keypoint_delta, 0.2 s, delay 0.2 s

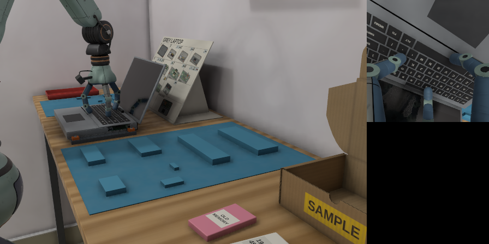R -269 296 1176, 1 100 0, -43 1 90, 83, tips 0 -50 147, 43 25 146, -42 25 146. Base. Camera 345, 0 28 96, 100 2 0

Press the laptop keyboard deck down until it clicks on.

R503504500499499493495500501t500499500i500500500m498501502 B500500500
